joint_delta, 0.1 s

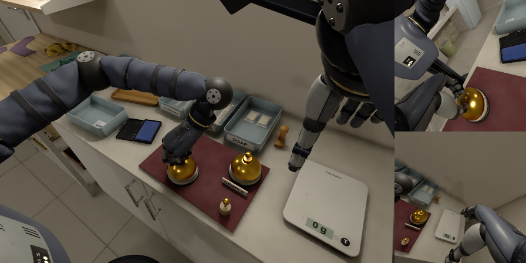R joints 123 53 -80 102 -91 98 -131, 500 -246 1205, 0 0 -100, 100 0 0, 96, tips 15 -12 123, 21 106 124, 4 106 125, -13 107 122, -28 104 102. L joints 99 7 -99 72 126 -112 -135, 459 27 946, 0 -1 -100, 92 -38 0, 16, tips 16 -30 124, 24 -62 125, 6 -61 125, -10 -43 56, -22 -41 51. Torso joints 617. Camera 265 -272 1409, 46 52 -72, 71 -70 -5

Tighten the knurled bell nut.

R499500500500499499500500 L526477459504493494415485t496484495i498509497m500506498r500500500l501501501
